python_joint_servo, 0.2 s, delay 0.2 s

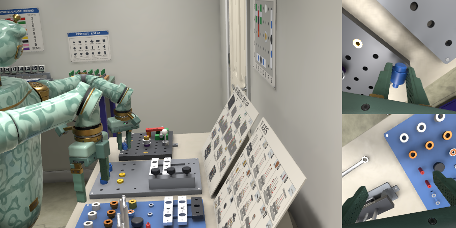R joints 124 53 -100 114 144 -114 107, 447 -238 167, -1 0 -100, 17 99 0, 110. L joints 89 81 -83 129 125 -118 -148, 361 375 44, -8 11 -99, -82 -57 0, 24. Torso joints 271. Base. Camera 785 -1147 599, -15 95 -27, 99 14 -6
right.servo_j([2.160, 0.925, -1.740, 1.983, 2.516, -1.982, 1.870])
right.gripper.move(0.110)
left.servo_j([1.551, 1.413, -1.440, 2.246, 2.180, -2.056, -2.586])
left.gripper.move(0.024)
torso.move(0.271)
base.move(0.000, 0.000, 0.000)

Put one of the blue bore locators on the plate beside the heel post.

left.servo_j([1.521, 1.522, -1.413, 2.247, 2.109, -1.865, -2.528])
left.gripper.move(0.000)
